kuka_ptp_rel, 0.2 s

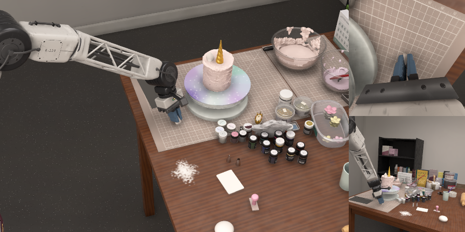R joints -18 16 26 88 -29 49 97, 880 210 26, 19 -32 -93, -86 -51 0, 7. Camera 478 -1141 1405, 20 69 -70, 96 -29 -1

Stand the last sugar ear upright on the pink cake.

PTP_REL {A1 -0.02, A2 -0.14, A3 -0.08, A4 0.00, A5 0.10, A6 0.19, A7 -0.14}
GRIP(4.5)
